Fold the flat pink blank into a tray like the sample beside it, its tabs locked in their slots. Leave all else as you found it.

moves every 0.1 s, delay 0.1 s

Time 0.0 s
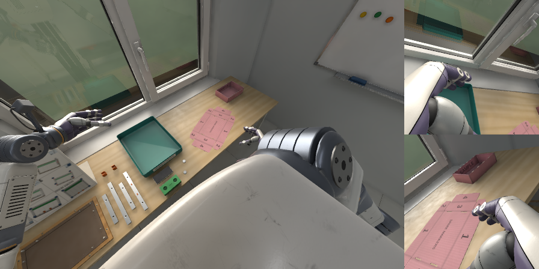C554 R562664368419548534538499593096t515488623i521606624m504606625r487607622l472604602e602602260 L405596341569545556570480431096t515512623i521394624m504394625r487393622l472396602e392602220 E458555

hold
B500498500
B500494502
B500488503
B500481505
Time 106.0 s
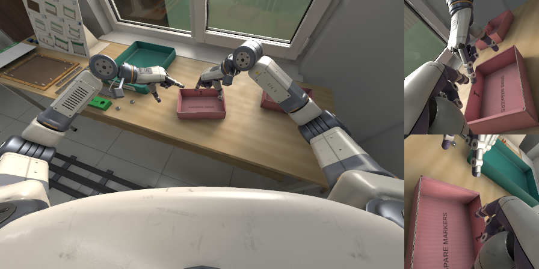C560 R507603363493600503411493545071t515488623i515606624m506544574r490540566l478539560e592587307 L467597358537591516414540469071t515512623i515396624m506456574r490460565l478461559e382585285 E500560

R525480493505497511500 L466482472501481495500
R531481492505497512500e533501476 L465483472501482495500
R536483491505497512500 L476489480501488496500
R541485490505498511500 L490495490
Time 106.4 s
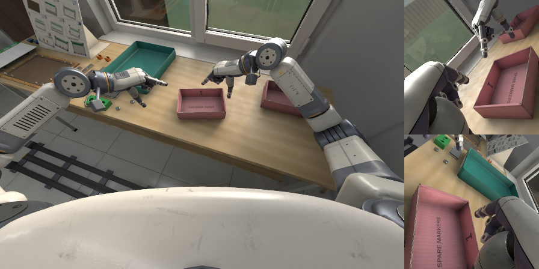C560 R515596361480598509411478541071t515488623i515606624m506544574r490540566l478539560e602588300 L456591349538589526425546452071t515512623i515396624m506456574r490460566l478461559e367575265 E500560

R546488490504498511500 L499500499
R550490489504497511500
R554493487504497511500
R555496486505497511500
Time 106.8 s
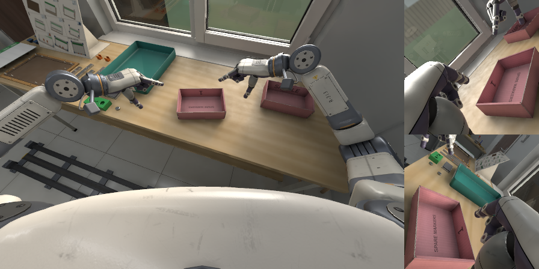C560 R533590357464592514415461535071t515488623i515606624m506544574r490540566l478539560e615588286 L453589347538588528428547449071t515512623i515396624m506456574r490460566l478461559e365571260 E500560

R541499490 L500501500
R519500496501499504500
R503500500
hold
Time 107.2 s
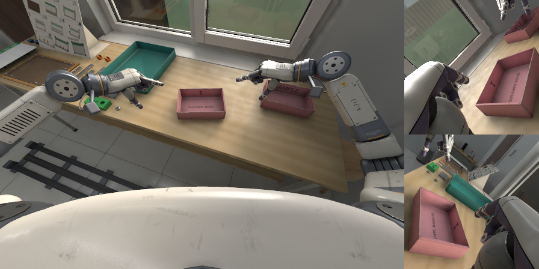C560 R546589354456588517418452532071t515488623i515606624m506544574r490540566l478539560e623588274 L453589347538588528428547449071t515512623i515396624m506456574r490460566l478461559e364571261 E500560

R500501500500500499500
hold
hold
L500500499
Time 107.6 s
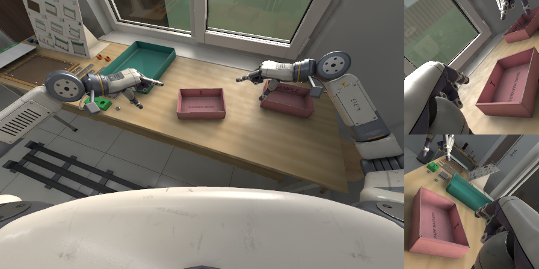C560 R546589354456588517418453532071t515488623i515606624m506544574r490540566l478539560e623588274 L453589347538588528428547449071t515512623i515396624m506456574r490460566l478461559e365571261 E500560

L500499498
Le498494499
R500500500
hold
hold
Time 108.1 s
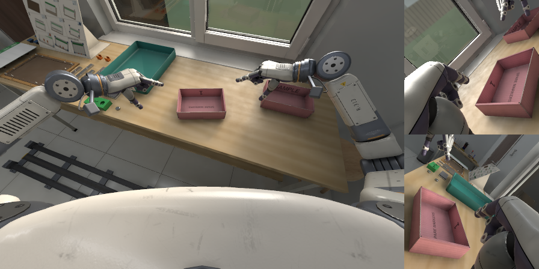C560 R546589354456588517418453532071t515488623i515606624m506544574r490540566l478539560e623588274 L453589346538588527428547449071t515512623i515396624m506456574r490460566l478461559e364570260 E500560

hold
hold
hold
hold
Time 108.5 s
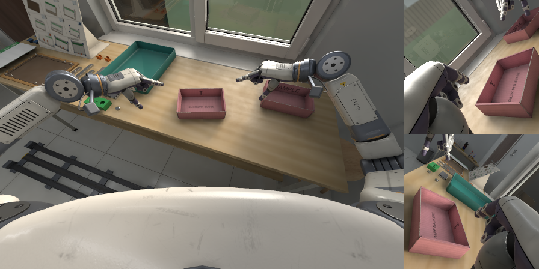C560 R546589354456588517418453532071t515488623i515606624m506544574r490540566l478539560e623588274 L453589346538588528428547449071t515512623i515396624m506456574r490460566l478461559e364570260 E500560

hold
hold
hold
hold
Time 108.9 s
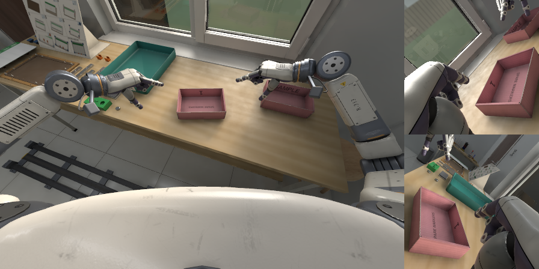C560 R546589354456588517418453532071t515488623i515606624m506544574r490540566l478539560e623588274 L453589346538588528428547449071t515512623i515396624m506456574r490460566l478461559e364570260 E500560

done
